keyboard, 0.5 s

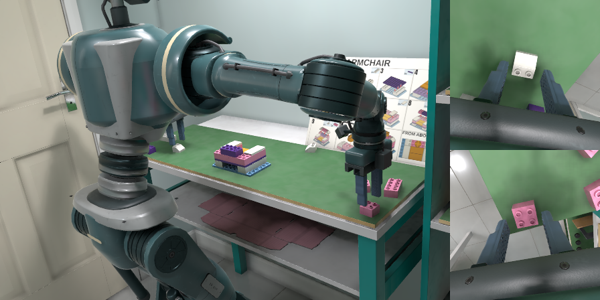R 266 474 883, 0 100 -1, 77 1 64, 44. L -229 475 1449, 0 100 0, -53 0 -85, 44. Base. Camera 531, -4 35 94, 99 12 0

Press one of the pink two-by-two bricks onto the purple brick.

R> f22
